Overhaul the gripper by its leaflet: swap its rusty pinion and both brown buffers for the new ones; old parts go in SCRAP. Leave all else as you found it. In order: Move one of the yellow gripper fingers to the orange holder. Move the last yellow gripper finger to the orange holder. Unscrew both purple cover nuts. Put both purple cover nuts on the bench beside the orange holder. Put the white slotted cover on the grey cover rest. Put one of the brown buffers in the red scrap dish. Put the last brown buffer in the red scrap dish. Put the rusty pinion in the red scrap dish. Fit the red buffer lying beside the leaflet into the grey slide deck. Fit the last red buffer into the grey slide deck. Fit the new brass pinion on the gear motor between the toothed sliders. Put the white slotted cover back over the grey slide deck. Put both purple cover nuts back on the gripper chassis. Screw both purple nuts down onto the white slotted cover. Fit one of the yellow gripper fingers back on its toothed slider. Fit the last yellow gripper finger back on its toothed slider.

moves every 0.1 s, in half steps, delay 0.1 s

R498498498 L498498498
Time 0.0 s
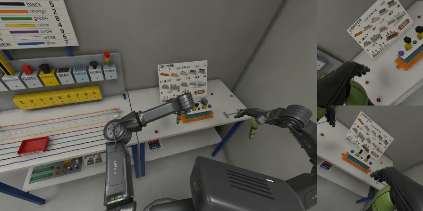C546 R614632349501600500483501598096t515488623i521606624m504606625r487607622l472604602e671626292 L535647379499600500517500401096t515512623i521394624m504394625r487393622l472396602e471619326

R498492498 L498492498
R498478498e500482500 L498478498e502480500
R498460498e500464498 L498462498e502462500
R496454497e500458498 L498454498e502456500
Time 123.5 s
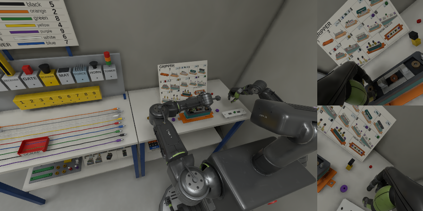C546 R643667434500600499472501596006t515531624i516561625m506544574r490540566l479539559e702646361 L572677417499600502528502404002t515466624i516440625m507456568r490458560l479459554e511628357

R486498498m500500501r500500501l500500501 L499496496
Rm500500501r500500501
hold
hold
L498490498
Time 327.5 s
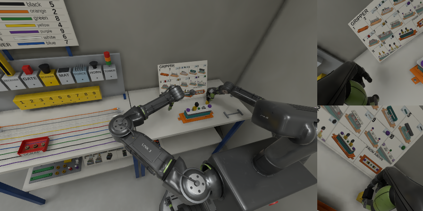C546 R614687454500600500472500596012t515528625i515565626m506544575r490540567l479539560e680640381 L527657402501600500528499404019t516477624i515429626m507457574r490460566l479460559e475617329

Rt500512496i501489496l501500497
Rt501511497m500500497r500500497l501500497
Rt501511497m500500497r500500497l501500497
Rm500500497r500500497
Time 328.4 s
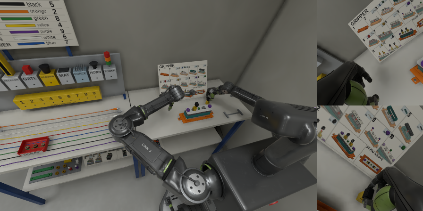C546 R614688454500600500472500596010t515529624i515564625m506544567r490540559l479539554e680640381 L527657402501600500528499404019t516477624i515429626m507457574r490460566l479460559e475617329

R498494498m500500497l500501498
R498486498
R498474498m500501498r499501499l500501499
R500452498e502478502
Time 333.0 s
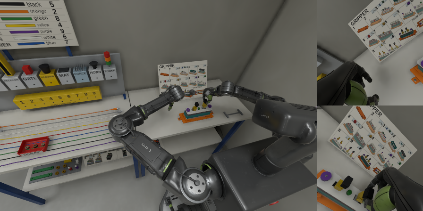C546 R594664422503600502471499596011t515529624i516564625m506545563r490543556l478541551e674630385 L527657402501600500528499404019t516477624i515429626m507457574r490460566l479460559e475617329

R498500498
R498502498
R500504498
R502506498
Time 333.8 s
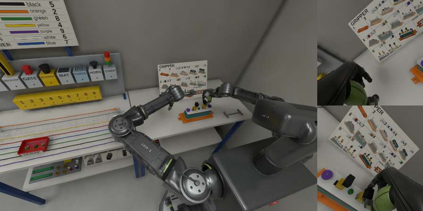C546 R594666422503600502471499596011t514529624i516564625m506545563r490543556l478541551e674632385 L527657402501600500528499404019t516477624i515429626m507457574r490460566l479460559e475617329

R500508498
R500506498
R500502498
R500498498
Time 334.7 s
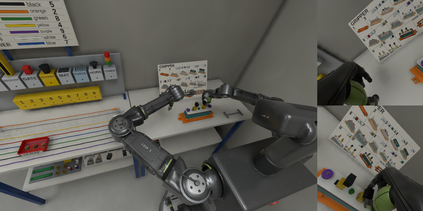C546 R594668422503600502471499596011t515529624i516564625m506545563r490543556l478541551e674632385 L527658402501600500528499404019t516477624i515429626m507457574r490460566l479460559e475617329

hold
R502498498
R506500501
R508500501
R508500499
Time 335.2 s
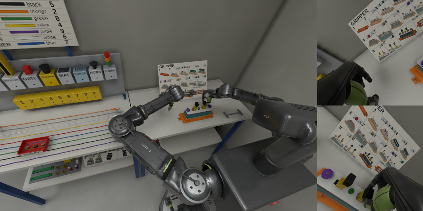C546 R594668422503600502471499596011t515529624i516564625m506545563r490543556l478541551e675632385 L527657402501600500528499404019t516477624i515429626m507457574r490460566l479460559e475617329

Rt501508498i501492498
Rt500503499i500497499
Rt500499500i500501500
Rt500497500i500503500
Rt500495500i500505500
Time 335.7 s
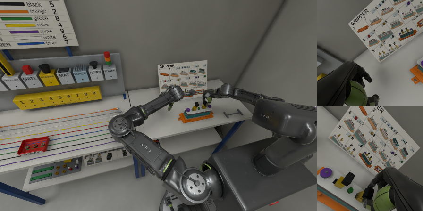C546 R595668422503600502471499596012t516528624i515566625m506545563r490543556l478541551e676632384 L527657402501600500528499404019t516477624i515429626m507457574r490460566l479460559e475617329

hold
Rt500496500i500502500m500500501r500499501l500500501
Rm500499505r500498504
Rm500500506r500499503l501498505
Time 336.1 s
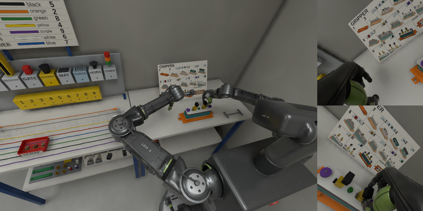C546 R595668422503600502471500596019t516523624i515570625m506545563r490542556l478541552e676633384 L527657402501600500528499404019t516477624i515429626m507457574r490460566l479460559e475617329

Ri500501500m500500506r500499506l500499503
R500496500m500500506l501497504
R500492500m500500502r500500504l501498503
R500486498m500500502r500500502l501499503
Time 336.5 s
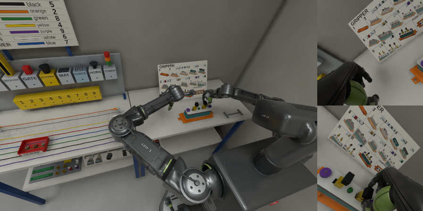C546 R595668423503600502471499596020t515523624i515571625m506544571r490541563l479539556e676632384 L527657402501600500528499404019t516477624i515429626m507457574r490460566l479460559e475617329

R503470496m500500502r500500502
R506456499m500499503
R526452504500498500500m500500502r500500502l500501501
R547458509500496502500m500500501r500499501
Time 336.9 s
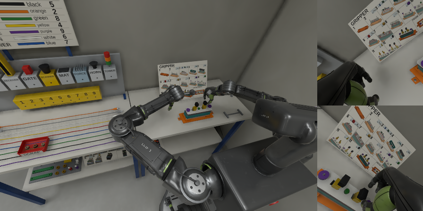C546 R596661423503600502471499596020t516523624i515571625m507544574r490541565l479538558e676630385 L527657402501600500528499404019t516477624i515429626m507457574r490460566l479460559e475617329

R575474515498494502500
R594490520498492502500l500500501
R604500523498490502500
R604500523498490502500e569496445
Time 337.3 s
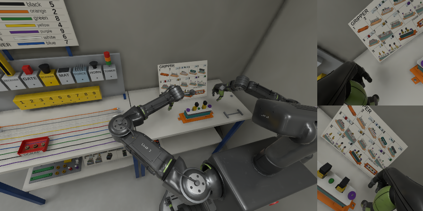C546 R613657427502600501466500594020t516523624i515571625m507544574r490540566l479539559e688628378 L527657402501600500528499404019t516477624i515429626m507457574r490460566l479460559e475617329

R602498523498490502500e563490444
R602498523498490502500
R596500520498492502500
R586500519500492502500
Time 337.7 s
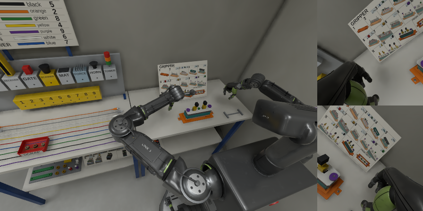C546 R636657433501600499459501591020t516523624i515571625m507544574r490540566l479539560e702627366 L527657402501600500528499404019t516477624i515429626m507457574r490460566l479460559e475617329

R563498513500494502500
R536498505
R514496500
hold
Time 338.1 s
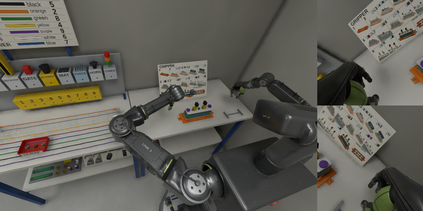C546 R647658436500600499456501590020t516523624i515571625m507544574r490540566l479539560e707627359 L527657402501600500528500404019t516477624i515429626m507457574r490460566l479460559e475617329

hold
R498498498
hold
hold
R496498497
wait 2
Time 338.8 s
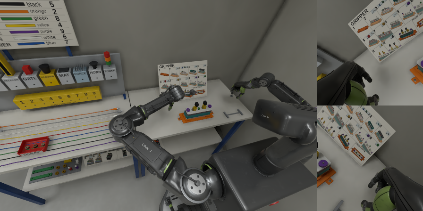C546 R648658436500600499456501590020t516523624i515571625m507544574r490540566l479539560e707627359 L527657402501600500528499404019t516477624i515429626m507457574r490460566l479460559e475617329

hold
hold
hold
hold
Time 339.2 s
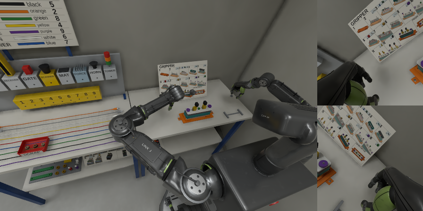C546 R647658436500600499456501590020t516523624i515571625m507544574r490540566l479539560e707627359 L527657402501600500528499404019t516477624i515429626m507457574r490460566l479460559e475617329

hold
hold
hold
hold
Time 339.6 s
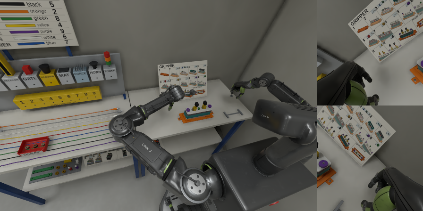C546 R647658436500600499456501590020t516523624i515571625m507544574r490540566l479539560e707627359 L527657402501600500528499404019t516477624i515429626m507457574r490460566l479460559e475617329

done
